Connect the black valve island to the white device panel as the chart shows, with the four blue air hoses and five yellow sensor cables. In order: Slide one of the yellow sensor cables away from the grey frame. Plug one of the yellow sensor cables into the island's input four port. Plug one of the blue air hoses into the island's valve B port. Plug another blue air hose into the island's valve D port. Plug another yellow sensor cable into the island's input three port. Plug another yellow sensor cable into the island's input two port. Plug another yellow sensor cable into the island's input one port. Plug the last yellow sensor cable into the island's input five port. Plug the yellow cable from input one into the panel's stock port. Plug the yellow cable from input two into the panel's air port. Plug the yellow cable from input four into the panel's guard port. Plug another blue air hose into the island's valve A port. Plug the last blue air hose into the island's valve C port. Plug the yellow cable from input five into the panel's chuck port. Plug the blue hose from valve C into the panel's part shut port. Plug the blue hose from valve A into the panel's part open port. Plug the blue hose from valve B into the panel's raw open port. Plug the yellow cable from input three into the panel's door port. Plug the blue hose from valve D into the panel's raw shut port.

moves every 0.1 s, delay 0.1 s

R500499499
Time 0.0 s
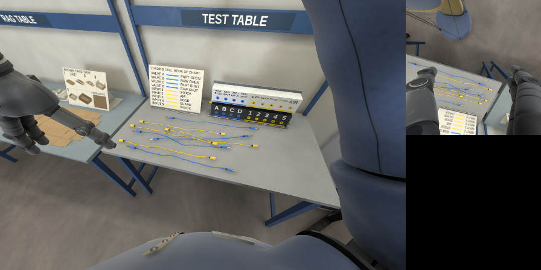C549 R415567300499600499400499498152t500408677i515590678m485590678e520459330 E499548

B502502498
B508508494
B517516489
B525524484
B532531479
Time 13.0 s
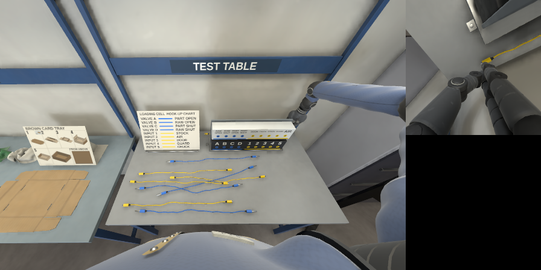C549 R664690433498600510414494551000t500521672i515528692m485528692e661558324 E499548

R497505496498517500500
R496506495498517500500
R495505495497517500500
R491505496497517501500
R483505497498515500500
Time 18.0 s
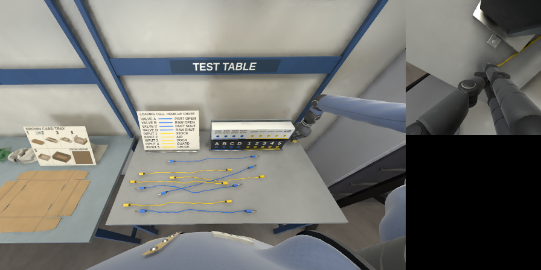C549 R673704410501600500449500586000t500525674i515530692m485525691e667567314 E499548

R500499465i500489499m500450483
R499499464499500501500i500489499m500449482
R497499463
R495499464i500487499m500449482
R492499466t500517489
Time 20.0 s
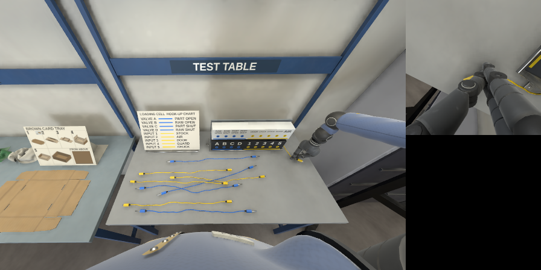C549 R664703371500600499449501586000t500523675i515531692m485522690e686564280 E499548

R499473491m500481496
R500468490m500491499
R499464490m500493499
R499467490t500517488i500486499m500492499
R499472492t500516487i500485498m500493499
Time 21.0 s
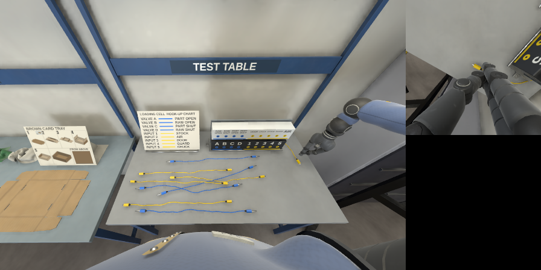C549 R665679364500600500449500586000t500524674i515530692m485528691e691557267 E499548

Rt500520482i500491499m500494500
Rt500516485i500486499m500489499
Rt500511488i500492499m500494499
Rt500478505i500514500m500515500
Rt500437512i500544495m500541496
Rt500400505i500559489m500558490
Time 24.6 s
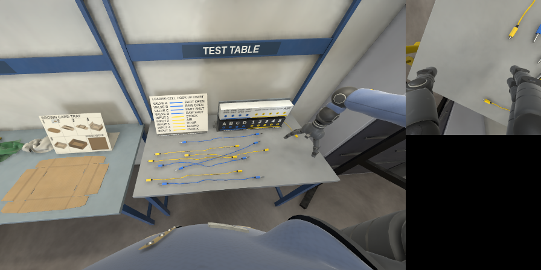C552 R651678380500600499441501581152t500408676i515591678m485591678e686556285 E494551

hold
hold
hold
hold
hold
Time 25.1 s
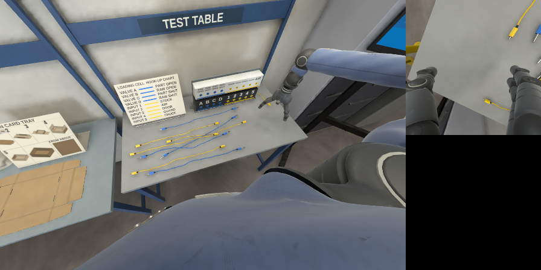C558 R620676407500600499427501569152t500408676i515591678m485591678e672554321 E483557

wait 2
R494493497t500509500i500492500m500491500
R488488495500499500500t500512500i500488500m500488500
R482483493500495500500t500512500i500489500m500489500
R478479491500491500500t500509499i500490499m500490499
R474476490501487500500t500507500i500489500m500490500
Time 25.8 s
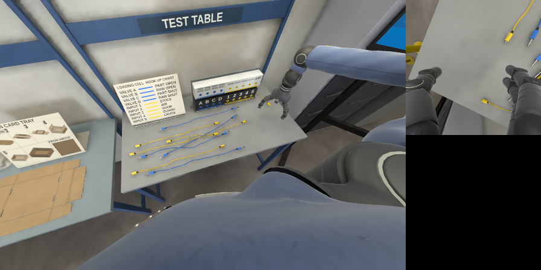C558 R615672406500600499425501566137t500420677i515579679m485579679e672553321 E483557

R472474490501484499500t500506500i500489500m500489500
R473475490500482499500t500506500i500489500m500489500
R474476490500481500500t500507500i500489500m500489500
R474476491500480500500t500507500i500489500m500489500
R475476491500480500500t500508500i500489500m500489500
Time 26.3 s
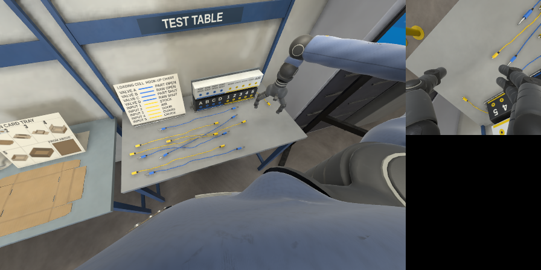C558 R601659401501600502408500540110t500430677i515563678m485563678e671551323 E483557

R475477491500480500500t500508500i500488500m500489500
R475478491500480500500t500509500i500488498m500489498
R476478490500481500500t500509500i500488492m500488492
R475477490500482500500t500509500i500488486m500488487
R474476490500482500500t500509500i500488484m500487484e492472510
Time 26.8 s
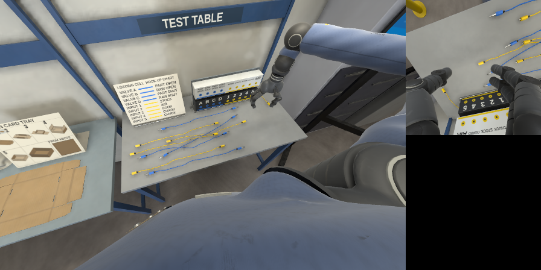C558 R588647397500600503400500503080t500442677i515545676m485546676e669549327 E483557

R473474490500482500500t500511493i500490489m500489489e492471510
R471473489500483500500t500512489i500490495m500490494e492473510
R472473489500485500500t500512485i500491499m500491499e490478511
R479479492499492500500t500512488i500495500m500495500e493483508
R485487494t500509492i500496500m500496500e496489505
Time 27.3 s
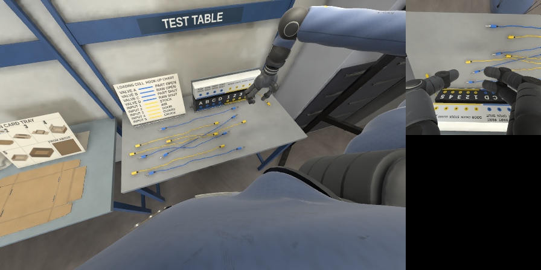C558 R575636392499600504403500475048t500458669i515529660m485529660e664536333 E483557

R491491496t500507497e497495503
R496495497500500500500t500505499e501496499
Rt500505500m500499500e501497498
Rt500504500
Rt500505499i500498499m500498499
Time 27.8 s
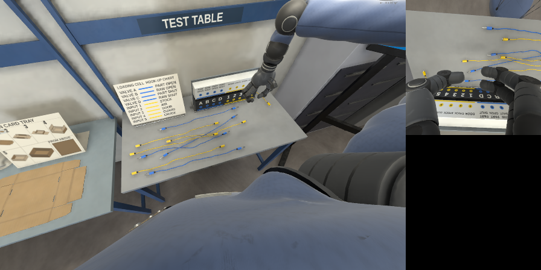C558 R570631391499600503404500471030t500471658i515524660m485524660e662531335 E483557

Rt500500499i500499500m500499500
Rt500501500
Ri500501500
hold
R499499498
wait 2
R493507500500503500500e497498504
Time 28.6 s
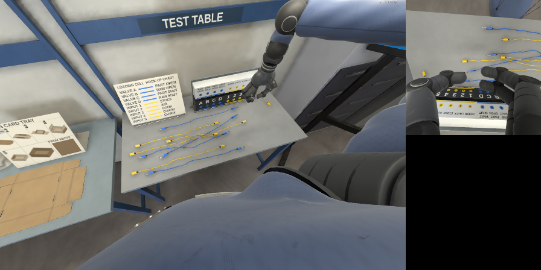C558 R570631391499600503404500471026t500475658i515524660m485523660e662531335 E483557

R487517502500508500500e491498511
R482525504500514500500e488503516
R479531506500519500500e485508520
R476535506501524500500e480509524
R474538506501528500500e477510526
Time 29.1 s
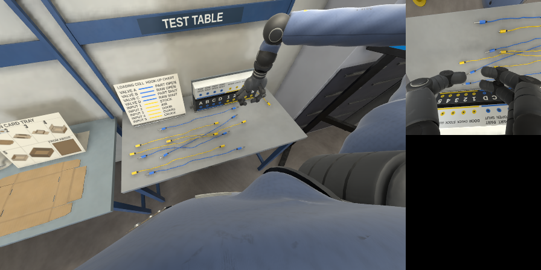C558 R564640392500600503401500486026t500475658i515524660m485523660e655531343 E483557

R474537506501531501500e476512525
R474535506501532501500e476513524
R473533506501532501500
R472532506501531501500
R471532507501531501500
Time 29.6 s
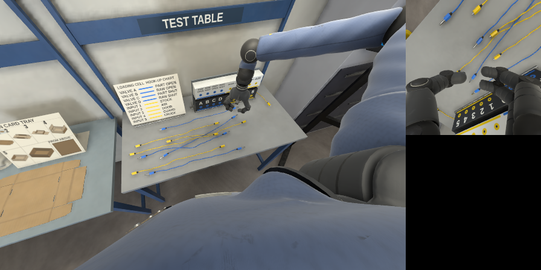C558 R549663397502600502411501546026t500475658i515524660m485523660e639536359 E483557

R470533508501531501500e471520522
R470534508501530500500e469519522
R469534508501528500500
R471531507501523501500
R474525506501517501500
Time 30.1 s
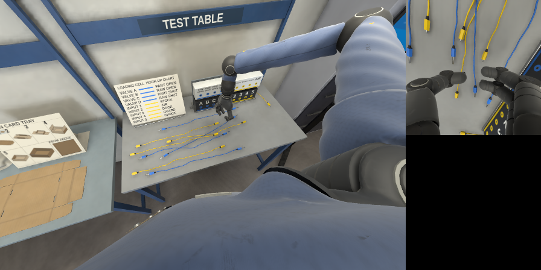C558 R535681401503600501446501584026t500475658i515524660m485523660e621548372 E483557

R480518505501510501500
R485512503501505500500
R491505501
R496501500
R499499499
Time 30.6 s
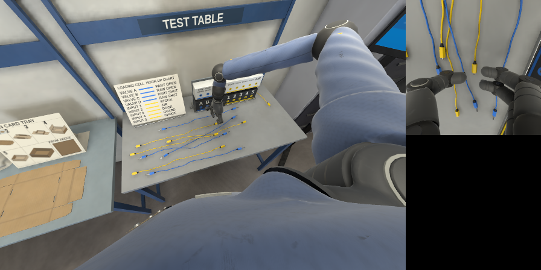C558 R524693405504600501467500595026t500475658i515524660m485523660e611555377 E483557

hold
hold
hold
R499504499500500501500e500502500
R499509499
R498514499499499502500
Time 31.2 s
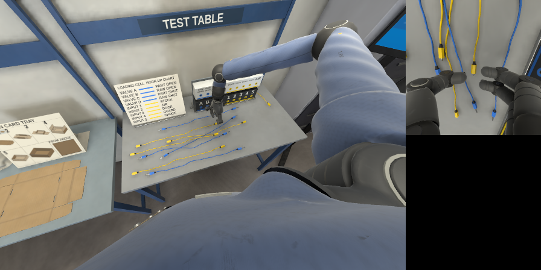C558 R523694405503600501467500594026t500475658i515524660m485523660e611555377 E483557

R499518499
R500519499
R498516499501500501500
R499512498
R499508498e497504501
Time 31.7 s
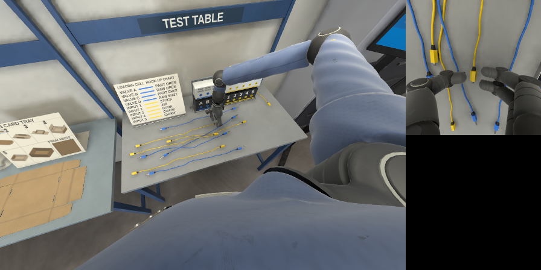C558 R523703405501600500466500594026t500475658i515524660m485523660e610561377 E483557

R499503499e498500501
Re500501500
hold
hold
hold
R499501499
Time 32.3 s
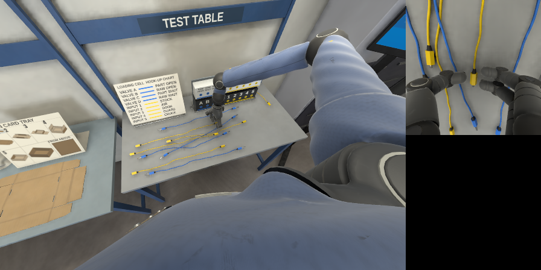C558 R523706405501600501466500594026t500475658i515524660m485523660e609561377 E483557

R499503499
R499503499
R500502499
R500503498
R500503498
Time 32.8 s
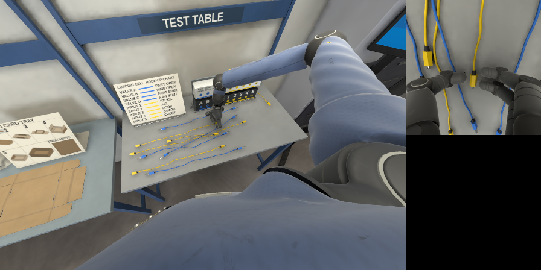C558 R523707405501600501466500594026t500475658i515524660m485523660e609562377 E483557

R499503499
R499503499
R499503499
R499498499m500501500
hold
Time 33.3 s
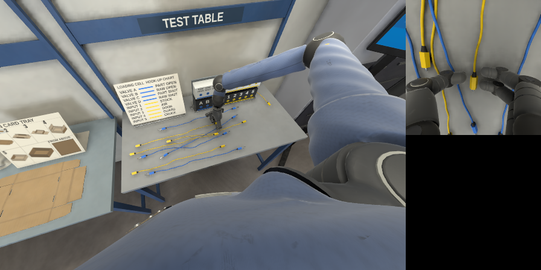C558 R523710405501600501466500594026t500475658i515524660m485523660e608564377 E483557

R500499499
hold
Rt500499501
hold
Rt500500501m500499500
R499498499t500505500i500496500m500495500
R499497499
R499496499500500499500i500496501m500495500
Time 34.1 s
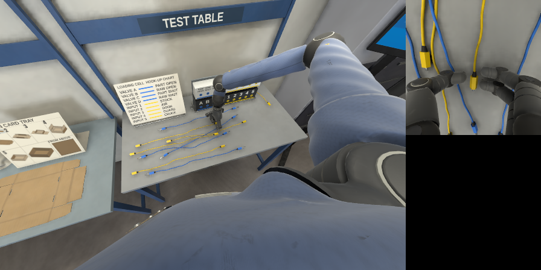C558 R523709405501600500466500594025t500476659i515523660m485523660e609564377 E483557

R499496500t500503500i500496500m500495500
Rt500503500i500495500m500495500
Rt500503500i500495500m500495500
Rt500503500i500495500m500495500
Rt500504500i500495500m500495500
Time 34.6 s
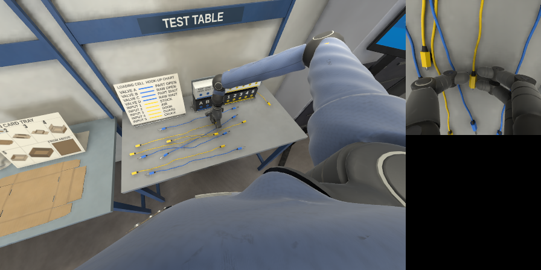C558 R523708405501600500466500594012t500481659i515517660m485516660e608563378 E483557

Rt500504500i500495500m500495500
Rt500499500i500495500m500501500
Ri500495500m500501499
R500495499t500505497i500497498m500495497
R500490498t500514492i500492494m500488494
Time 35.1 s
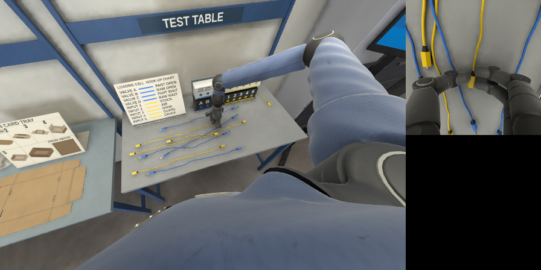C558 R523708405501600500466500594006t500483659i515510660m485513661e608563378 E483557

R500480499500498499500t500521486i500487490m500482490
R500470499500494499500t500522485i500485490m500481489
R505460502500489500500t500522485i500484489m500480488e510476497
R515454505500484500500e518469493
R529459511499480500500
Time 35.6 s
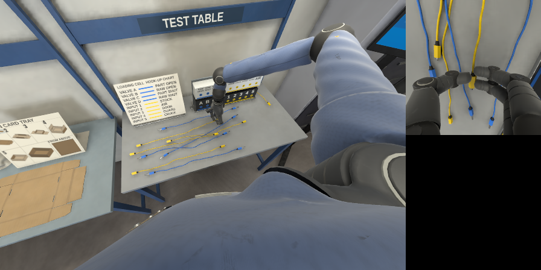C558 R524696406502600501458500591004t500485659i515510660m485513661e612556376 E483557

R542472516499476499500
R549485521499474499500e528486484
R551495521499472499500e526491484
R550500521500471499500e523495485
R550502520500471499500e524500484
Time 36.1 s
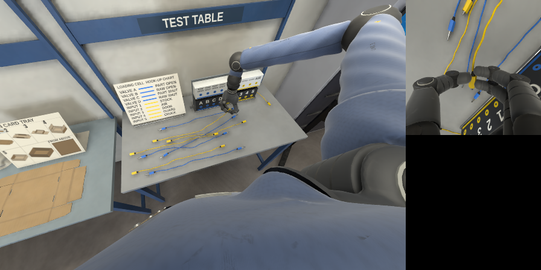C558 R546683416501600501422501562004t500485659i515510660m485513661e627544368 E483557

R549500521501471499500e525507483
R550502519500471499500
R551502520500472499500
R552503521501473499500
R549505526501474500500
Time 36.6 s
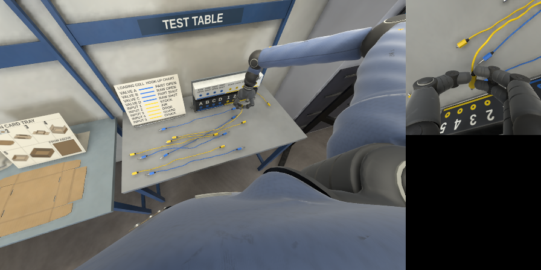C558 R575687427502600501401502512004t500485659i515510660m485513661e639547359 E483557

R545511530501476499500e501512499
R533517531501480499500t500521486i500483489m500479487e492516508
R517521530501485499500
R504519525501491499500
R497515518501496499500
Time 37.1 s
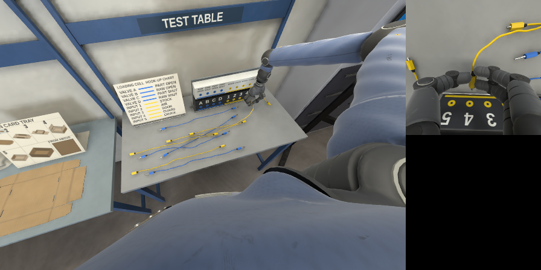C558 R595694444501600501404501472004t500485659i515510660m485513661e638550360 E483557

R496509509
R497503503
hold
R499498499501500500500
hold
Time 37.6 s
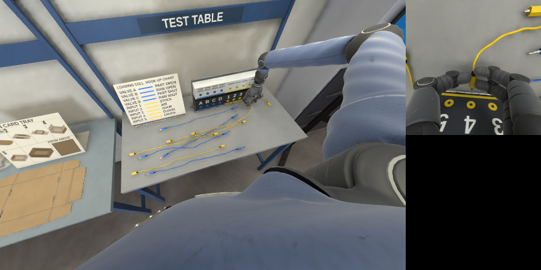C558 R595699449501600502405502468004t500485659i515510660m485513661e633553363 E483557

hold
hold
hold
R496498506501500500500
R494498514503500501500
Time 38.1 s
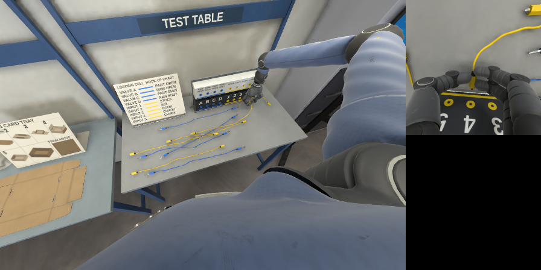C558 R595699449501600502405502468004t500485659i515510660m485513661e633553363 E483557

R492498517503500501500
R494498516502500500500
R495498512502500500500
R497498507
R497497504m500478486
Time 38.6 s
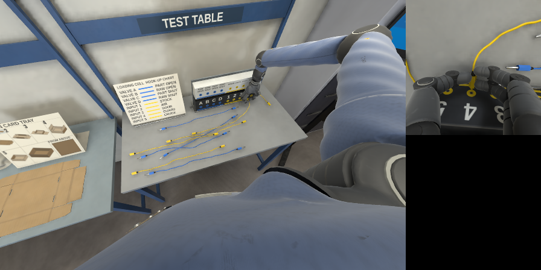C558 R592699458500600506405502468004t500485659i515510660m485513661e629555366 E483557

R497497505
R497497506
R496497508t500522485m500479488e486502509
R496497510
R495497512
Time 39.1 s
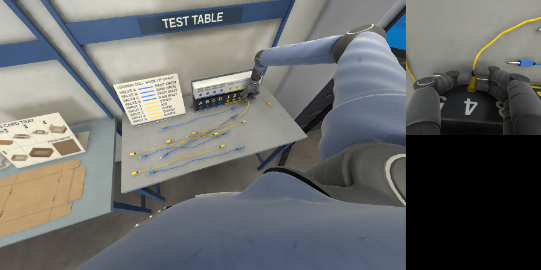C558 R591699461500600506405502468003t500486659i515510661m485513661e626555369 E483557

hold
hold
R497498505
R498498502
R498498501
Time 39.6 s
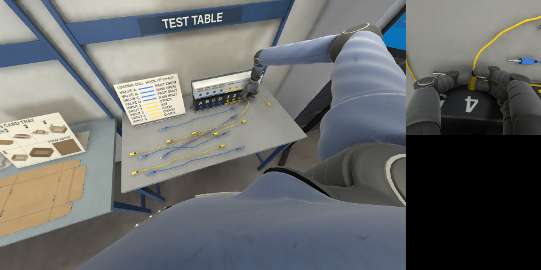C558 R591699463500600506405502468003t500486659i515510661m485513661e624555370 E483557

R498498500
hold
R497498500
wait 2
R498498499t500520486i500485490m500481489
R498498498t500508493i500496495m500493494
R499498498500500499500t500495499i500509499m500506498
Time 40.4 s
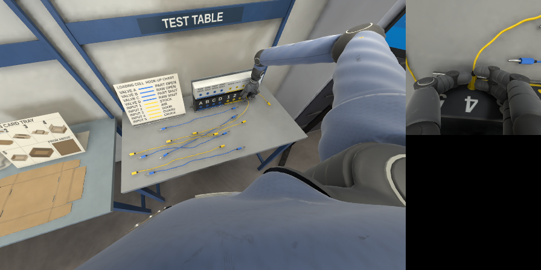C558 R591699462500600506405502469003t500486659i515510661m485513661e626555369 E483557

R499497498t500489501i500514500m500511499
R499496498t500488502i500515501m500512500
R499496498t500492501i500508501m500508501
R499495498500500499500t500498499m500502500
R500492497
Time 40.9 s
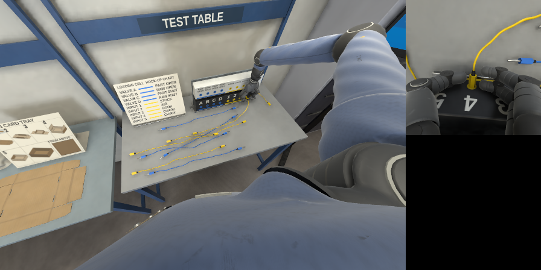C558 R591698461501600506405503469027t500475659i515524660m485524660e626554368 E483557

R499485494m500499500
R498478490
R492474480500504500500
R484474472500510500500
R477482467499520500500e508496495
